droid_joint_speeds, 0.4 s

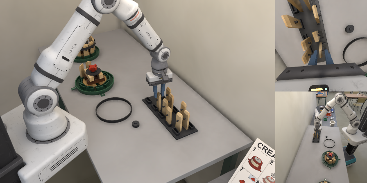R joints 19 39 107 0 35 -76, 551 -171 100, 0 0 -100, -83 55 0, 23. Torso joints 548. Base. Camera -313 -759 896, 62 51 -60, 62 -78 -2

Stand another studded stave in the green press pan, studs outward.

[0.00, 0.02, -0.01, 0.00, 0.00, 0.02, 1.00, 0.000, 0.000, 0.000, 0.000]
